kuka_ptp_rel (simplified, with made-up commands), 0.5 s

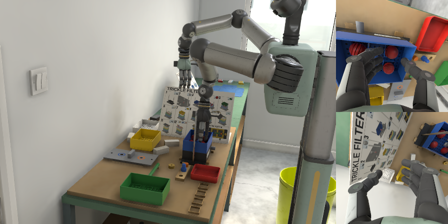R joints 132 38 -139 90 -70 32 17, 574 -341 330, -1 -1 -100, -45 89 0, 44, tips 0 -32 145, 23 30 147, 0 30 147, -23 30 147. L joints 102 -15 -120 92 -69 14 110, 404 -63 129, -1 21 -98, -10 97 21, 41, tips 0 30 145, 23 -28 146, 0 -29 146, -23 -29 147. Torso joints 770. Base. Camera 151 1503 739, 25 -92 -29, -96 -28 4

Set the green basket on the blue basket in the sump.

R: GRIP(44.4)
L: PTP_REL {A1 0.93, A2 0.15, A3 0.90, A4 -0.01, A5 -0.71, A6 0.90, A7 -0.29}
L: GRIP(41.8)
